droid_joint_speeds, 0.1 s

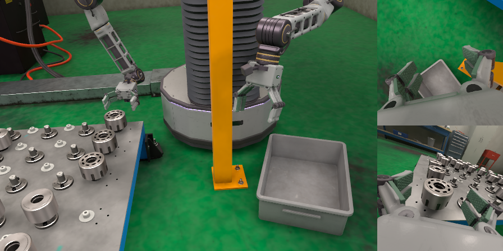R joints -12 59 -76 85 -82 -85 -25, 250 -456 280, 97 -21 -13, -21 -98 0, 112. L joints 41 18 -52 78 41 -74 1, 652 37 430, 26 -22 -94, -66 -75 0, 99. Torso joints 17. Camera 1443 -143 901, -85 -2 -53, 2 100 -7

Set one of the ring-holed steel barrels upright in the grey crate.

[0.13, -0.17, 0.03, -0.31, -0.01, 0.16, 0.11, 0.00, 0.00, 0.00, 0.00, 0.00, 0.00, 0.00, 0.00, 0.12, 0.000]
